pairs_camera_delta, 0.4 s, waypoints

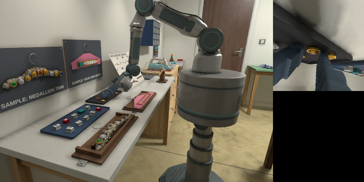R -196 37 1009, -70 70 -14, 33 14 -93, 26. Base. Camera 350, 0 -96 -29

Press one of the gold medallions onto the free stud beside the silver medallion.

position x=+0 y=-1 z=+0 grip=-26 | base forward=+0 left=+0 turn_left=+0.0
